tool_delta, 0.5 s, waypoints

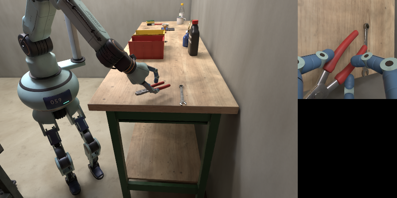R 7 375 714, 57 71 41, 79 -35 -50, 37, tips 0 -32 146, 13 7 140, -27 20 146. Camera 446, -2 53 85, 100 4 0

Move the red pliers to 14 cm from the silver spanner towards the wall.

R508522509496498505485t500514495i500500500m512481493
